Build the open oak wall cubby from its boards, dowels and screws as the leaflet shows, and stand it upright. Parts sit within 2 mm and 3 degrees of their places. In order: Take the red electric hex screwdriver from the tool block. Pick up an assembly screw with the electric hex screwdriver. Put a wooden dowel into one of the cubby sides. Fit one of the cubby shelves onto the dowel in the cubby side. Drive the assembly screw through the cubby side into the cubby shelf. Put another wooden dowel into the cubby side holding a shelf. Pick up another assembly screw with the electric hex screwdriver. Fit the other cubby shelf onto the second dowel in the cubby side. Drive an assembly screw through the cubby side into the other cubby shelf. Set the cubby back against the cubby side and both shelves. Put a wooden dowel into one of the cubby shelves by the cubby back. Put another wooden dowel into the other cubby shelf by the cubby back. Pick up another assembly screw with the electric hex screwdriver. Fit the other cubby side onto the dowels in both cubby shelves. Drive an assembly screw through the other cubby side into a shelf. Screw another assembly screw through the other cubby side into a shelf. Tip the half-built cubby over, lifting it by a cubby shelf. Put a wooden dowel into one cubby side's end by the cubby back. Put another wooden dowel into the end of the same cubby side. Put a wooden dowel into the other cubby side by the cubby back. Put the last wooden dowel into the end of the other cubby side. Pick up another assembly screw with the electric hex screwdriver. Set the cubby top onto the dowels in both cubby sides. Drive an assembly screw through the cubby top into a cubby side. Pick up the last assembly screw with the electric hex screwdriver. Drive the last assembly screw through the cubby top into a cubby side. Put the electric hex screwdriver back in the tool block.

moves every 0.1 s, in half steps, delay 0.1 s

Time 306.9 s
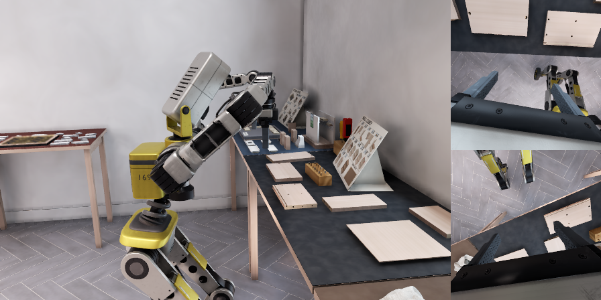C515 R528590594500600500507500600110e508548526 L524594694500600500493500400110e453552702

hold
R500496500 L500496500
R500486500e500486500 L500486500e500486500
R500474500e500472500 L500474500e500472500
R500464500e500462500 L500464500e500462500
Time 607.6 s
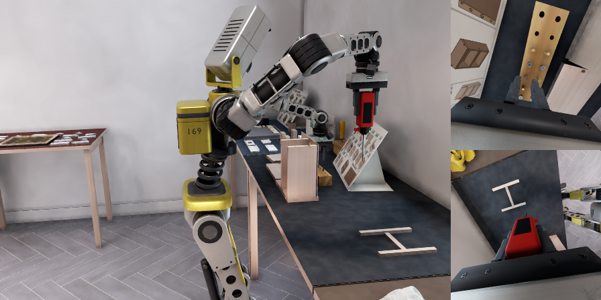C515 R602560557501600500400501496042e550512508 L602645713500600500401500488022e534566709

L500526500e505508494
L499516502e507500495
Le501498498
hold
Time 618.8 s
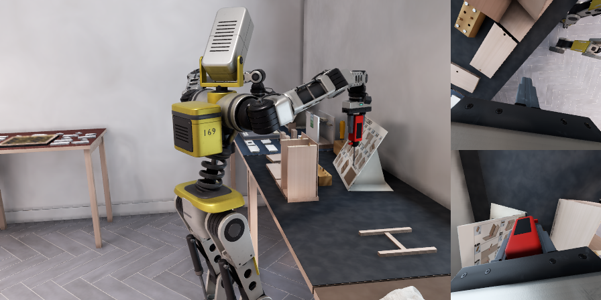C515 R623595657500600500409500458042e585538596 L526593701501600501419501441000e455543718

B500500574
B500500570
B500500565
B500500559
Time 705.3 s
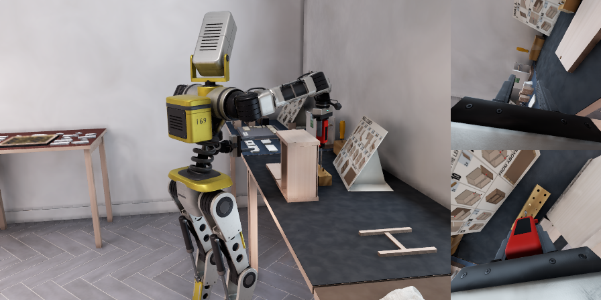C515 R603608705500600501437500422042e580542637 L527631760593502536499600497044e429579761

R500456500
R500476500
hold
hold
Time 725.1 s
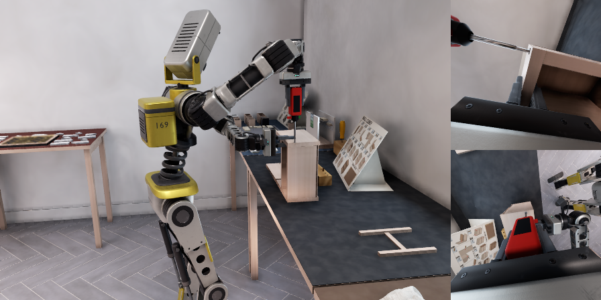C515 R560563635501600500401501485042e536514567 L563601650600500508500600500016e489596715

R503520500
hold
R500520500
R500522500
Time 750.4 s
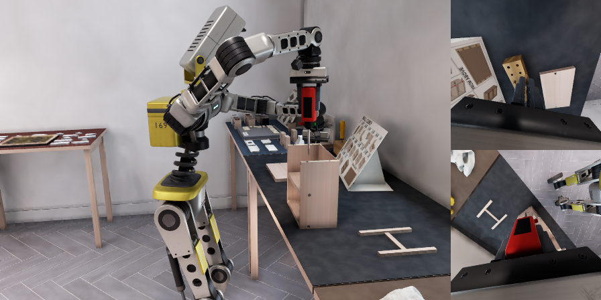C515 R560556562501600499408501539042e503512518 L591626679505598520408497540006e533576715

L485454453493536502500e507480498
L485452453494536500500
L484452452497536500500
L485454453497536500500
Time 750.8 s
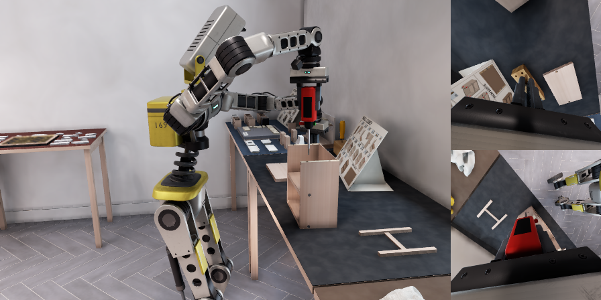C515 R560555562501600499408501539042e503511518 L587616668509599513423498564006e535572714

L487454454496536499500
L484456454496536499500
L485458456497536497500
L487460457497536497500e512476489
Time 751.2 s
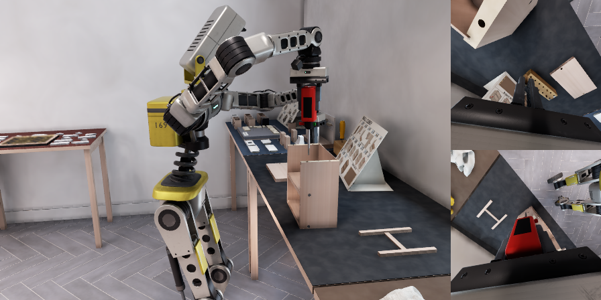C515 R560556562501600499408501539042e503511518 L584605658513599508444501583006e537569712

L487462457497536497500e513466488
L486464459498536496500e512474486
L487468463498536496500e509482489
L489472464498534496500e509486489
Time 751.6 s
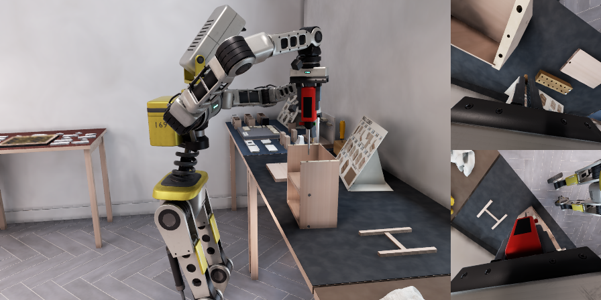C515 R560555562501600499408501539042e503511518 L581597648517598502469503595006e540564709

L489476464498534496500e510494485
L489478467500536494500
L491484471500536494500
L492490472501536493500
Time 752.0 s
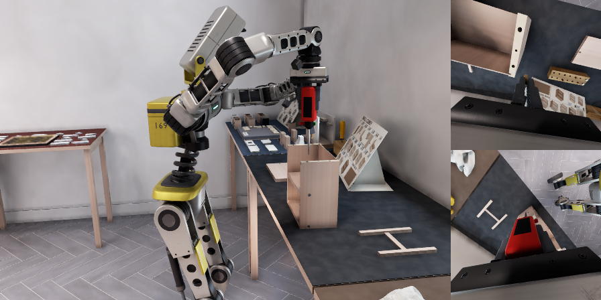C515 R560555562501600499408501539042e503512519 L578592641521598497496504600006e542561706

L494496474501536493500
L493500478501534493500
L494506482501534493500
L496510486501532493500
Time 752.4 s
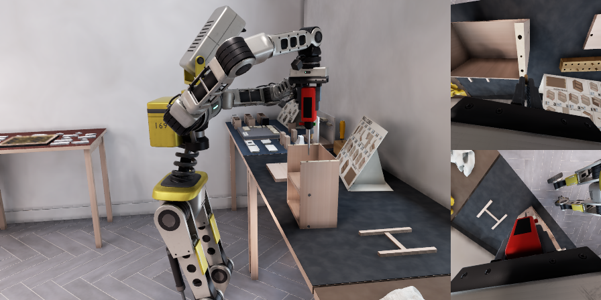C515 R560556562501600499408501539042e503512519 L577591635524597491523503597006e543561705

L499510492501524493500
L500508494501516496500
hold
L498502499500502500500
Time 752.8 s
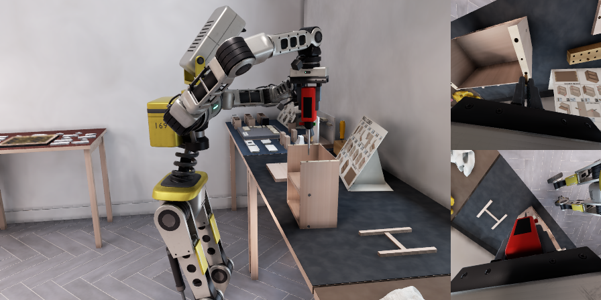C515 R560556562501600499408501539042e503512518 L577593633527596488539501592006e542563706

hold
hold
L502510501
L502520501
L502524501
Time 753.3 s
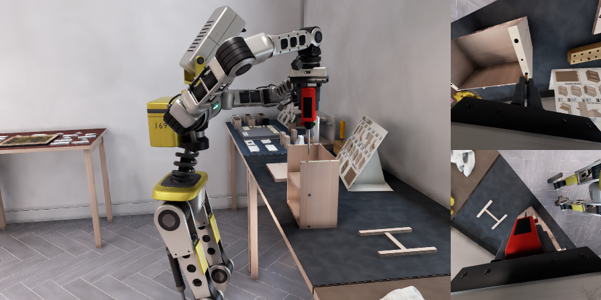C515 R560556562501600499408501539042e503512518 L577594633526596488540501592006e542563706

L500522500
L499520502
hold
hold
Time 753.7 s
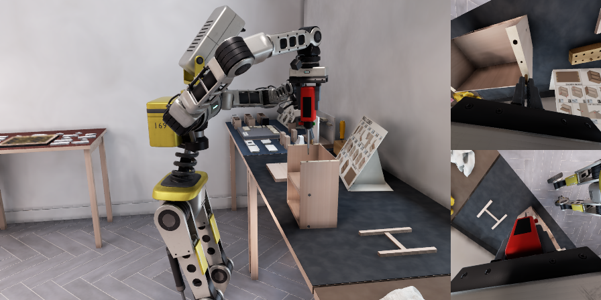C515 R560555562501600499408501539042e503512518 L577596633528595487539501592006e542564706

hold
L499508502
L499496502
L499494502
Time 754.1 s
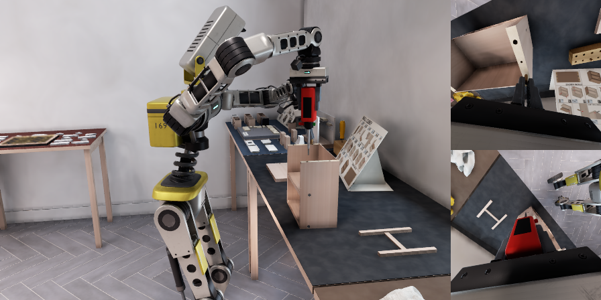C515 R560556562501600499408501539042e503512518 L577596633527595487540501592006e542564706

hold
hold
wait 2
L500502500
L500506500
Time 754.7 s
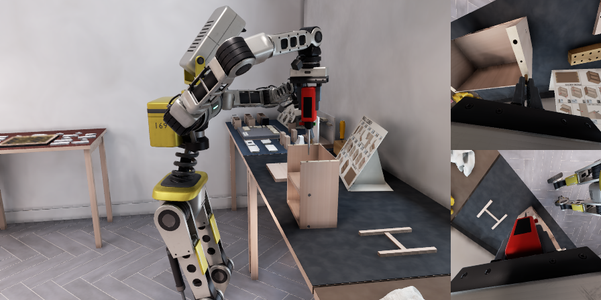C515 R560555562501600499408501539042e503512519 L577595633526596488539501592006e542564706

L500508500
L500508500
L500510500
hold
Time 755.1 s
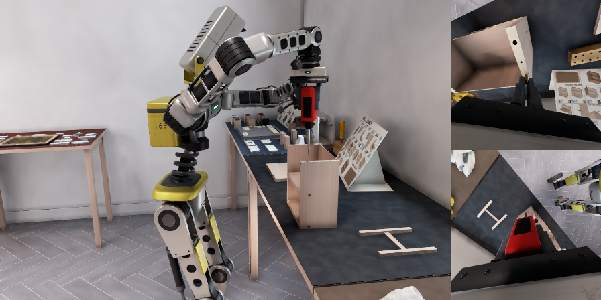C515 R560555562501600499408501539042e503512519 L577596633527596488539501592006e542564706

hold
L500508500
L502508501
L501508498
hold
L498508499
L497508500
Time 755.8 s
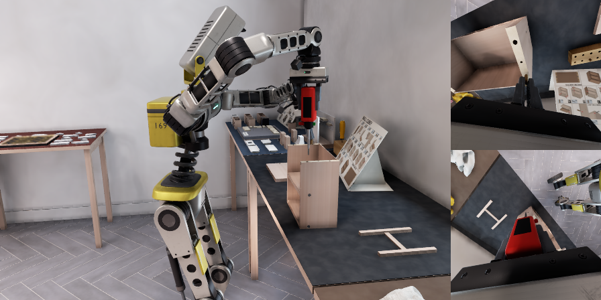C515 R560555562501600499408501539042e503512518 L577596633527596488539501592006e542564706

L499508502
hold
L499508504
L500508503
L500510503
